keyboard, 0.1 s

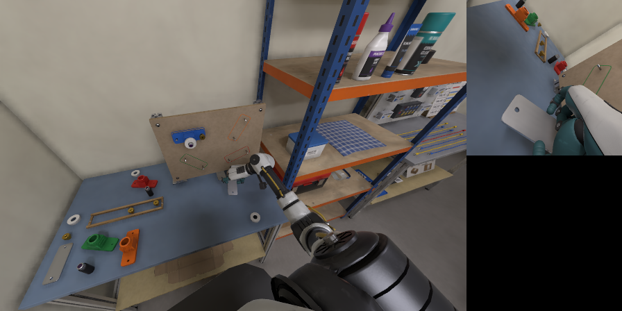R -7 652 505, -24 95 22, -97 -21 -14, 28, tips 17 18 108, 16 76 108, 6 45 63, -10 43 56, -22 42 51. Base. Head -30 42. Camera 1544, 0 67 74, 100 0 0

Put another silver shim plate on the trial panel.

> a5 r10 e2 j3 x15
